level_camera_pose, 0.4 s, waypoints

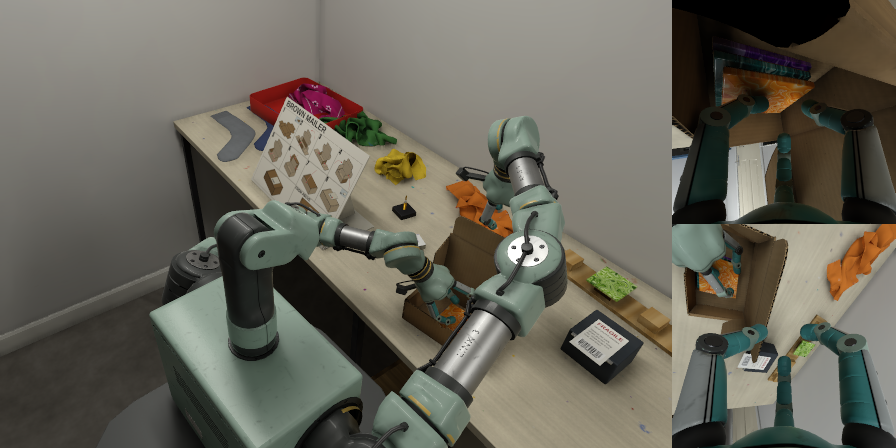R 382 676 867, 21 94 27, 77 -33 54, 43, tips 0 -30 147, 26 15 147, -25 15 146. L 325 924 823, 67 74 -4, -14 18 97, 47, tips 0 31 147, 29 -11 147, -27 -16 147. Base. Camera 984, 2 63 77, 100 -3 0
R596669467521594527577467554043t500500500i500500500m500500500 L581731456567574496486518597047t500500500i500500500m500500500 B500500500

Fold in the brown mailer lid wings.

R592680466513597521574477563027t500509500i491495500m506496500 L581731455567574497486518597049i499491500
